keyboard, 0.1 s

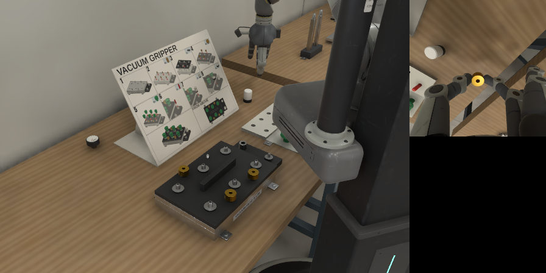R 214 624 1395, 0 100 1, 5 -1 100, 22, tips 0 -24 176, 30 110 169, 0 21 178, -30 110 169. Base. Camera 1510, 0 56 83, 100 0 0

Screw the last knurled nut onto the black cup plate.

> a3 r13 s22 e1 x15 ring 0 -2 1
